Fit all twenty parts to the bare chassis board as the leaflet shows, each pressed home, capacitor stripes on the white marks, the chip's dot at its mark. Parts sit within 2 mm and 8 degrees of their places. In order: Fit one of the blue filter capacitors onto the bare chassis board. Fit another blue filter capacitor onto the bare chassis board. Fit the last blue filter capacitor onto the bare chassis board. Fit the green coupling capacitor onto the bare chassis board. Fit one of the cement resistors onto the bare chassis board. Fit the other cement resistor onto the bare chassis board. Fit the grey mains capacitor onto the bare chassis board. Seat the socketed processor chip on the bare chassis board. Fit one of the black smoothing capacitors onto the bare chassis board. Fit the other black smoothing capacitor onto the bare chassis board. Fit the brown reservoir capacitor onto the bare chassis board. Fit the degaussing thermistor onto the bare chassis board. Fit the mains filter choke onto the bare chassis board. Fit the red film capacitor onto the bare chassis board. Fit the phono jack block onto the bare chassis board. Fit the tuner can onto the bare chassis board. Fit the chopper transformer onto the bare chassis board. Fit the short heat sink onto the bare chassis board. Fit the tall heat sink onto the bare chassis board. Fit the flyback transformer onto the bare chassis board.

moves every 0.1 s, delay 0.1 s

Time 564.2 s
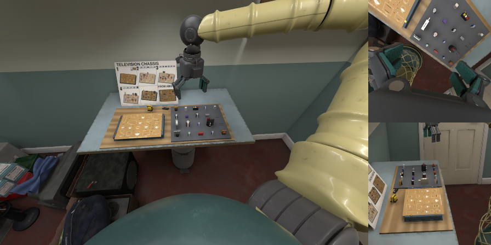C546 R506587378500600500591500542112e619510340

hold
R501503500500495500500
R503507501500488500500
R505513502500484500500
R507519504500483500500
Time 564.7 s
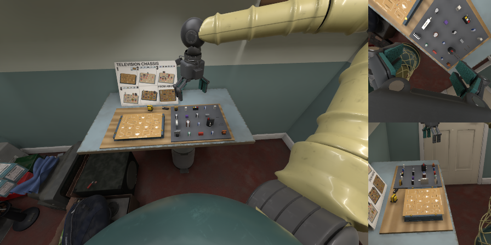C546 R507589378500600500585500552112e620511341

R509524505500482500500e510520506
R511526505500482500500e511522506
R512528505500483500500e511521505
R511528505500483500500e510520504
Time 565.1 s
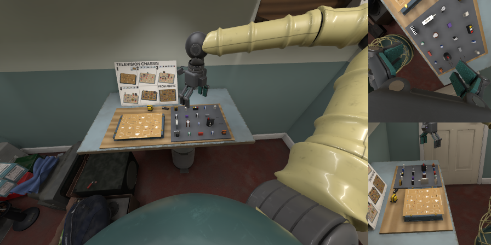C546 R512601380500600500566500575112e625521343

R511529505500483500500
R511528505501483500500
R512528505501482500500
R512528505500482500500
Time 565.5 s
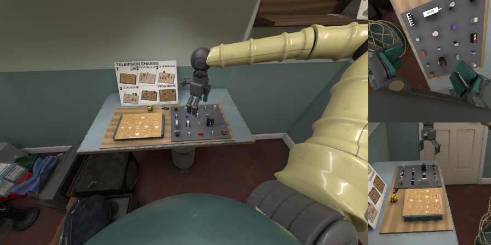C546 R517614383500600500544500590112e629529345

R510526505500483500500
R509524505500483500500e508517502
R508520503501483500500e508516501
R507516502501483500500e504512501
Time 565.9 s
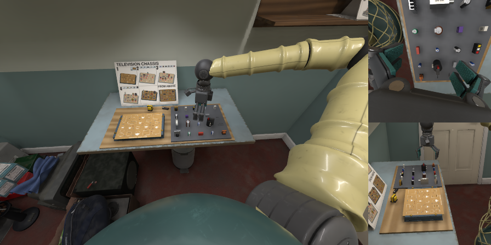C546 R521623384500600499522501598112e631535345

R505511502500483500500e504508500
R502508501500483500500e502506501
R501504501500487500500
hold
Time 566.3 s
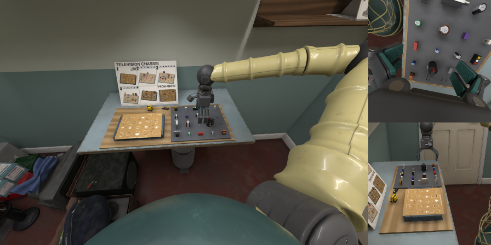C546 R523629385500600500495500600112e633539346

hold
R499500499501500500500
hold
R500499499500500500500
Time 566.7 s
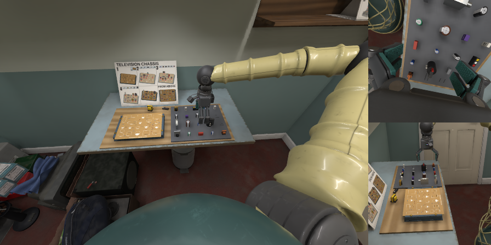C546 R523629385500600500494500600112e633539346

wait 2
R499500500
hold
R499501500500500500460
R499509504500500500460
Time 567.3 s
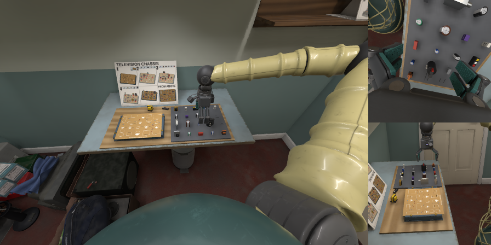C546 R523629385500600500494500600112e633539346

R498519508500499500460
R496529512500499500460
R496533514500499500460e487506514
R497533511500500500469e489509513
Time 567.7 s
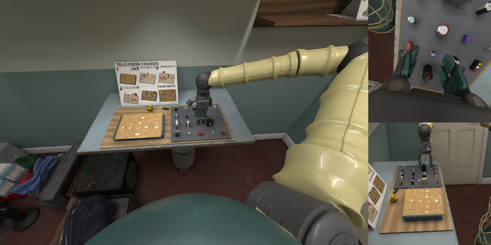C546 R522640390500600500492500600032e628540351

R498529506e492508510
R499521502
R500513500
R500506500
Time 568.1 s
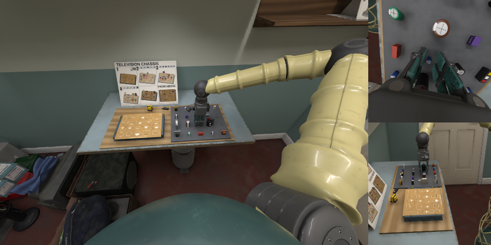C546 R522649392500600499493501600026e625543354

hold
hold
R499499499500500500474
hold
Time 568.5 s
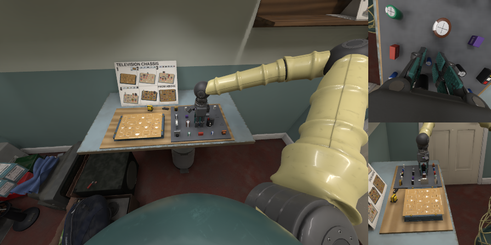C546 R522650392500600500493500600026e625543354

hold
R500500500
hold
R500499500
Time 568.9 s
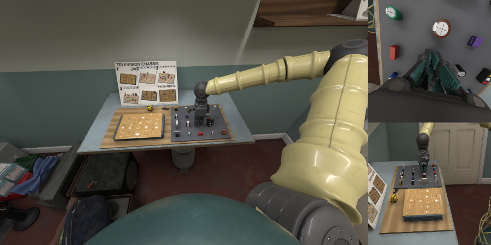C546 R522650392500600500493500600006e625543354

R500497500
R500494500
R500491500
R500490500
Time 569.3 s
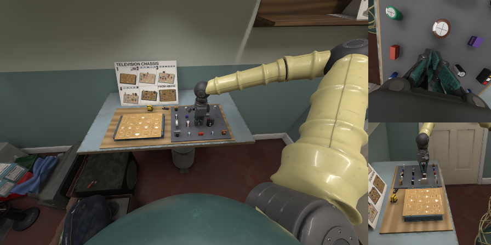C546 R522650391500600499493501600005e625543353

R500490500
hold
hold
R500494501
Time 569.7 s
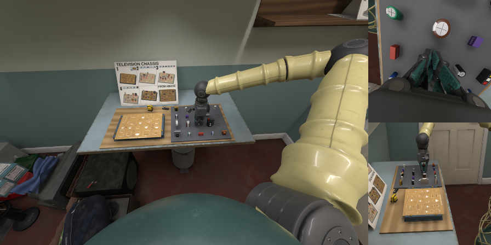C546 R522650391500600499493501600005e625543353

R499497501
R500499501
R500500501
hold
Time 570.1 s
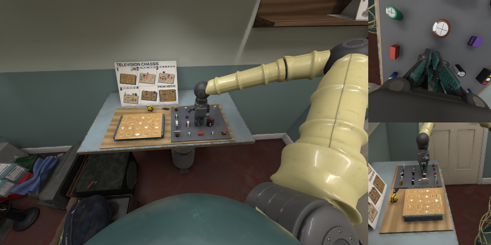C546 R522650392500600500493500600005e625543354

hold
R500500501500500500520
hold
hold
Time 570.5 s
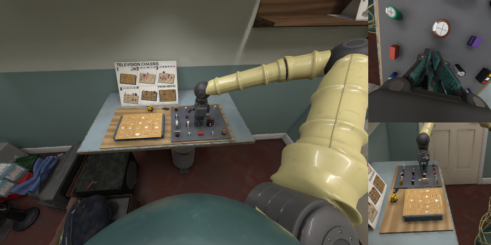C546 R522650392500600500493500600016e625543354

hold
hold
hold
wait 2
R499491499
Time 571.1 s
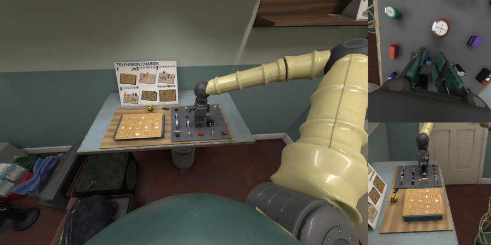C546 R522650392500600500493500600026e625543354

R499482499e505497495
R500480499e504498495
R500486499e503498496
R500493500
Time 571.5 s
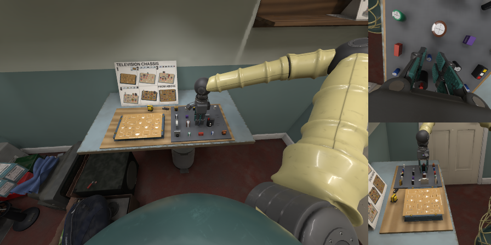C546 R522644392500600500493500600026e627541352

R500497500500500499504
hold
hold
hold
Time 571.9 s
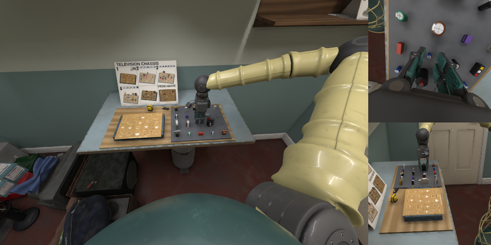C546 R522642392500600500493500600030e627541352

hold
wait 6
R499509499500500500496
R498518499
R498518500
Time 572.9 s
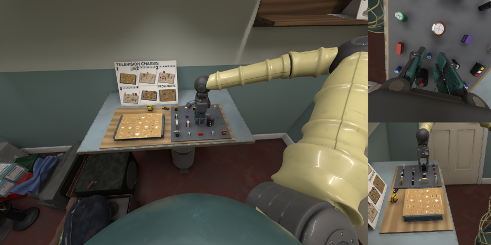C546 R522644392500600500493500600028e626541352

R499513500
hold
R500501499
hold
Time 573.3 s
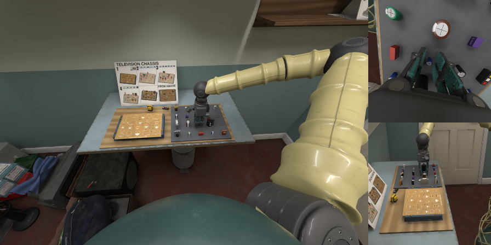C546 R522650392500600500493500600026e624542354

R499500500500500500474
hold
hold
hold
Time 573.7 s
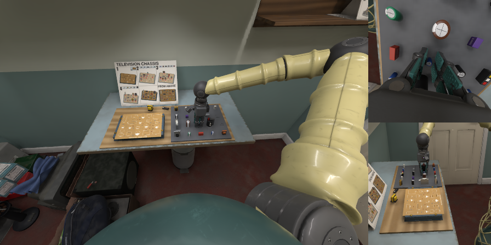C546 R522650392501600500493500600008e624542354

R499499500
hold
hold
hold
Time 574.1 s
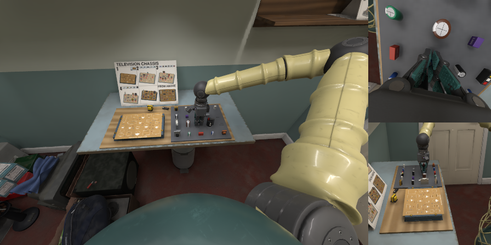C546 R522650392500600499493501600005e624542354

R499497500
R499496500
hold
hold
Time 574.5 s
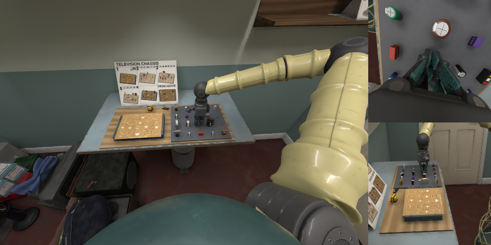C546 R522650391500600500493500600005e624542354

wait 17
R499496500
hold
hold
hold
hold
hold
hold
hold
hold
hold
hold
hold
hold
hold
hold
hold
hold
R499496500
hold
hold
hold
hold
hold
hold
hold
hold
hold
hold
hold
hold
R499496500
hold
hold
hold
hold
hold
hold
hold
hold
hold
hold
hold
hold
R499496500
hold
hold
hold
hold
hold
hold
hold
hold
hold
hold
hold
R499496500
hold
hold
hold
hold
hold
hold
hold
hold
hold
hold
hold
hold
R499496500
hold
hold
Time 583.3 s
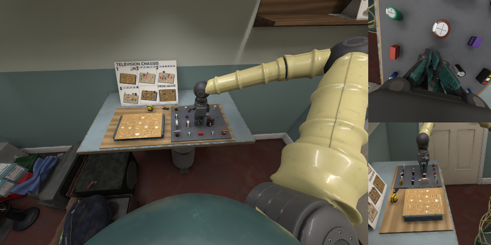C546 R522650392500600500493500600005e624542354

hold
hold
hold
hold
hold
hold
hold
hold
hold
hold
hold
hold
hold
hold
R499496500
hold
hold
hold
hold
hold
hold
hold
hold
hold
hold
hold
hold
hold
hold
hold
hold
R499496500
hold
hold
hold
hold
hold
hold
hold
hold
hold
hold
hold
hold
hold
hold
hold
hold
R499496500
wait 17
R499496500
hold
hold
hold
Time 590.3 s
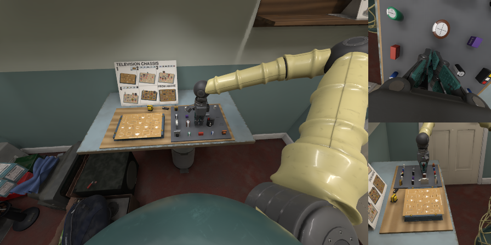C546 R522649392500600499493501600005e624541354

hold
hold
hold
hold
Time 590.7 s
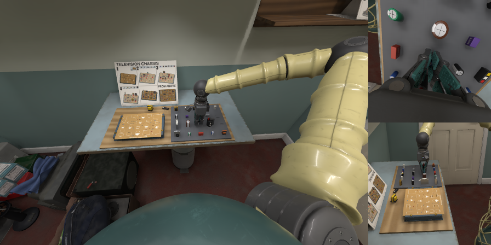C546 R522648392500600500493500600005e624541354

R500499499
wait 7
R499498500
R499497500e504502499
hold
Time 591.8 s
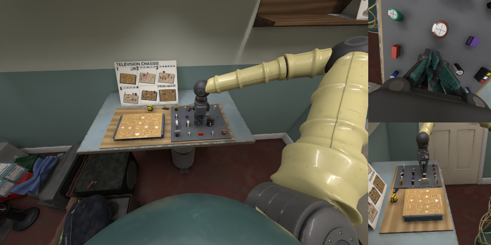C546 R522648392500600500493500600005e625542354

R500499499
hold
hold
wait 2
R497487500
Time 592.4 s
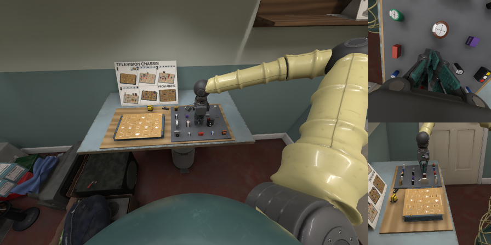C546 R522648392500600500493500600005e625542354

R493475499
R478470497
R463472496e472479513
R451481496e459479520
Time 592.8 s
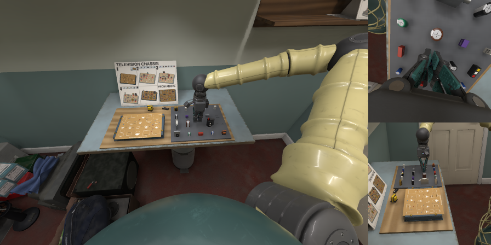C546 R515638391500600500493500600005e619535356

R447492495e452482523
R446497495500501501500e449484522
R445498495e448486520
R445499495e448488518
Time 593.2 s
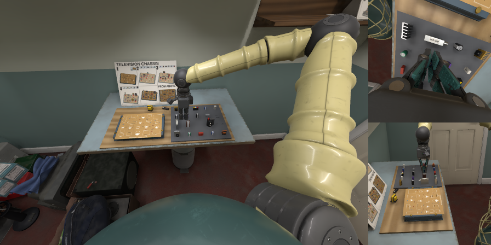C546 R493634390501600500494500600005e597527365

R445499495e448492517
R445499495e448495515
R445499495500501501500e448496512
R445499495e448497510
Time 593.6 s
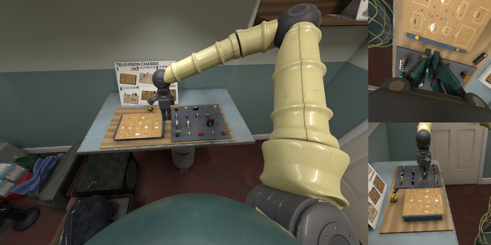C546 R472634388500600500494500600005e579525371

R445498495e448498508
R446498495e448500506
R445499496e449502504
R445499496500501500500e449504503
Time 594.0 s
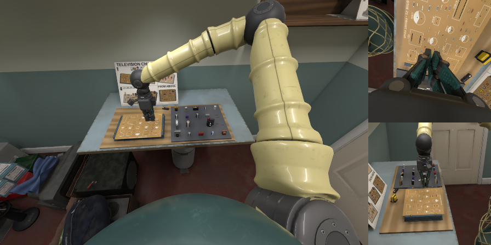C546 R448633386500600500494500600005e556524374

R445499496e450505501
R446499495e450505499
R447500495501500501500e451506497
R452507496e457511498
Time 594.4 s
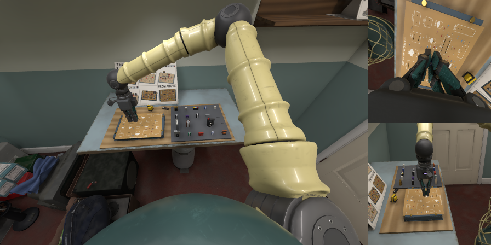C546 R425633385501600499495501600005e534526375

R460514497
R477517499500501501500
R492515500
R500509501
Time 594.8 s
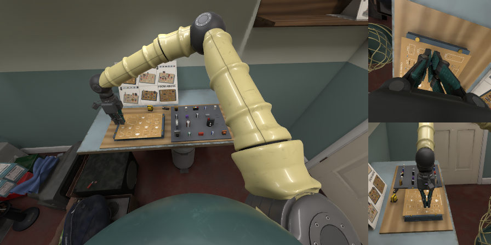C546 R408638383501600499496501600005e517531374

hold
hold
hold
hold
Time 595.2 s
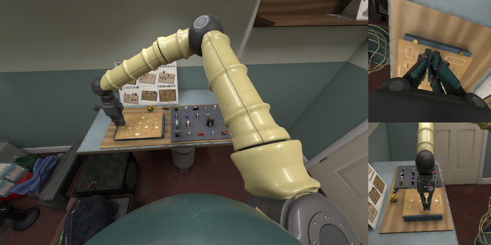C546 R408640383500600500496500600005e517532375

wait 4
R500501503
R501502505
R501504504
R500505502
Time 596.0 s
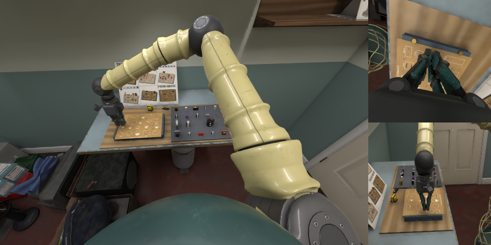C546 R408640385500600500496500600005e517532375

R500506500
R500507499
R500507499e500506502
R500506500
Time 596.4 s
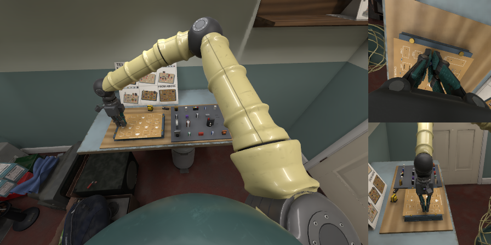C546 R408643385500600500496500600005e516534375

R500505500
R500505500
hold
hold
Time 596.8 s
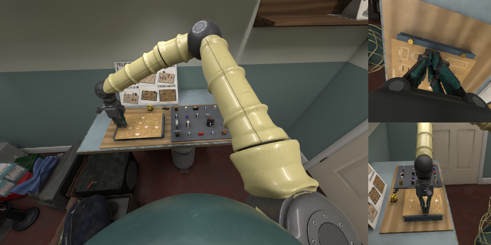C546 R408645385500600500496500600005e516535376

hold
R500505500
R500508500
R500511500
R500513500
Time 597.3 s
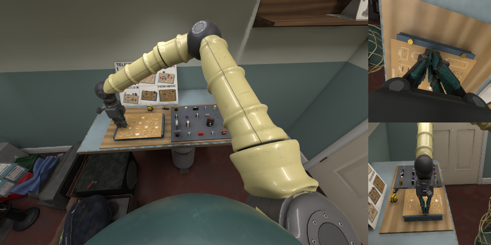C546 R408646385500600500496500600005e516535376

hold
R500512500
R500508500
R500503500
R500500500
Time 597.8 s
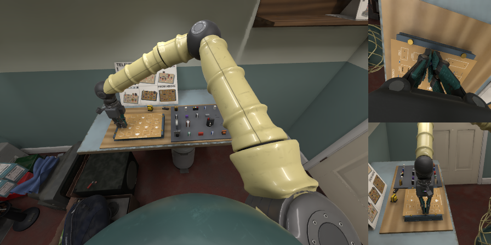C546 R408646385500600500496500600005e515535376

R500498500
R500497500
hold
hold
R500498500
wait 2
R500498500500500500513
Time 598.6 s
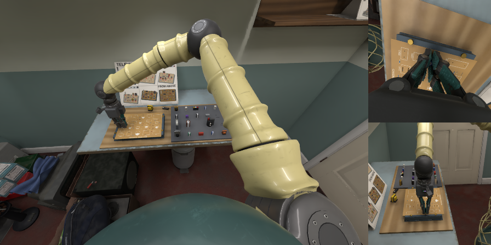C546 R408645385500600500496500600005e516534375

Re502501501
hold
hold
hold
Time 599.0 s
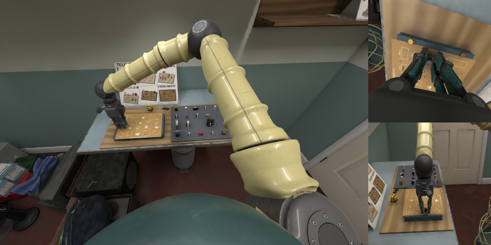C546 R408645385500600500496500600019e516535376

hold
R500489499
R503477499e508487497
R516468499e522482498
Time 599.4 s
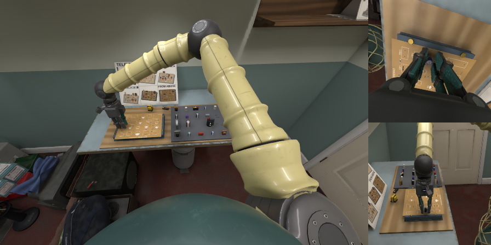C546 R408642385500600500496500600019e517532375

R532469498e536479499
R545480497500499500500e545482500
R551492496500499500511e548488501
R552500496e548492501
